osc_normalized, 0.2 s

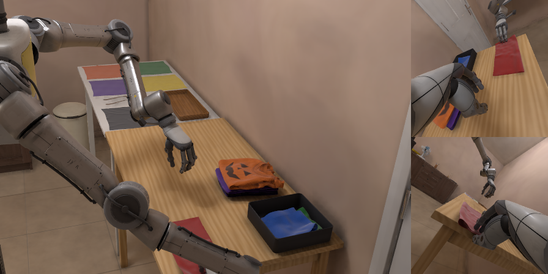R 570 -315 787, 0 57 -82, -1 82 57, 13, tips 16 37 134, 25 66 136, 6 66 136, -11 66 131. L 564 98 913, 0 0 -100, -62 78 0, 35, tips 14 -25 134, 25 -76 135, 6 -76 135, -11 -77 131. Base. Camera 289 -1330 1747, 23 87 -44, 97 -23 4

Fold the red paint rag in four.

[0.000, 0.000, 0.000, 0.000, 0.000, 0.000, 0.92, 0.009, 0.046, -0.015, -0.006, -0.026, -0.005, 0.001, -0.006, -0.003, 0.000, -0.034, 0.000, 0.000, 0.000, 0.000, 0.000, 0.000, 0.000, 0.33, 0.000, 0.000, 0.000, 0.000, 0.000, 0.000, 0.000, 0.000, 0.000, 0.000, 0.000, 0.000, 0.000, 0.000, 0.000]
